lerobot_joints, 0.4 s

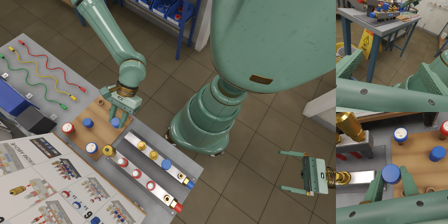R joints 31 76 -90 117 1 -60 -51, 332 -408 90, 65 -17 -74, -25 -97 0, 32. L joints 7 30 -19 57 147 -99 92, 326 214 54, 7 -97 -21, -99 -8 6, 110. Torso joints 489. Base. Camera 485 -210 673, -38 -5 -92, -26 96 6
{"right_j1.pos": 30.8, "right_j2.pos": 76.0, "right_j3.pos": -89.9, "right_j4.pos": 116.5, "right_j5.pos": 0.7, "right_j6.pos": -60.3, "right_j7.pos": -51.4, "right_grip.pos": 29, "left_j1.pos": 6.9, "left_j2.pos": 30.3, "left_j3.pos": -19.3, "left_j4.pos": 57.2, "left_j5.pos": 147.1, "left_j6.pos": -98.7, "left_j7.pos": 92.2, "left_grip.pos": 100, "t1.pos": 489.1, "forward.pos": 0.0, "left.pos": 0.0, "turn_left.pos": 0.0}

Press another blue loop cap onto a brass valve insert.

{"right_j1.pos": 35.1, "right_j2.pos": 74.4, "right_j3.pos": -90.6, "right_j4.pos": 122.4, "right_j5.pos": 1.4, "right_j6.pos": -54.9, "right_j7.pos": -68.5, "right_grip.pos": 0, "left_j1.pos": 6.9, "left_j2.pos": 30.3, "left_j3.pos": -19.3, "left_j4.pos": 57.2, "left_j5.pos": 147.1, "left_j6.pos": -98.7, "left_j7.pos": 92.2, "left_grip.pos": 100, "t1.pos": 489.1, "forward.pos": 0.0, "left.pos": 0.0, "turn_left.pos": 0.0}
